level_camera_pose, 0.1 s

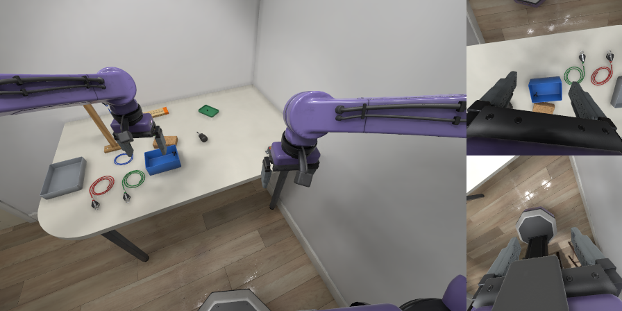R 134 405 275, 0 100 0, 100 0 8, 94. L -271 421 398, 0 100 0, -100 0 -8, 94. Base. Camera 1442, 0 75 67, 100 0 0
R534601319500600500600500508094 L432605349500600500400500492094 B500500500

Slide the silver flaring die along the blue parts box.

B504500491
